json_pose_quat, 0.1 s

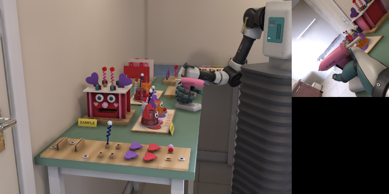R 436 -83 82, -13 99 -7, 99 13 3, 34, tips 16 7 124, 21 56 126, 4 55 125, -10 40 105, -23 47 107. Base. Camera 1199 1022 434, -42 -87 -27, -90 43 0
{"arm": {"position": [0.436, -0.083, 0.082], "rotation": [0.505, -0.474, -0.558, -0.457], "gripper": 0.034, "thumb": [0.016, 0.007, 0.124], "index": [0.021, 0.056, 0.126], "middle": [0.004, 0.055, 0.125], "ring": [-0.010, 0.040, 0.105], "little": [-0.023, 0.047, 0.107]}, "base": [0.000, 0.000, 0.000]}

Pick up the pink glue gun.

{"arm": {"gripper": 0.033, "index": [0.021, 0.055, 0.126], "middle": [0.004, 0.054, 0.125], "ring": [-0.009, 0.030, 0.093], "little": [-0.018, 0.034, 0.100]}}
